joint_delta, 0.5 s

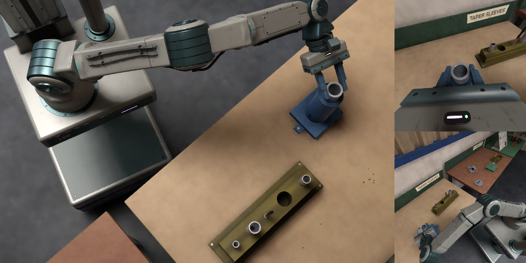R joints -58 58 37 67 89 -80 113, 396 637 212, 83 2 -56, 2 -100 0, 43. Torso joints 480. Camera 646 108 1478, -23 12 -97, 42 91 1

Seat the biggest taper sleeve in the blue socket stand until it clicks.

R502523499500497516513489
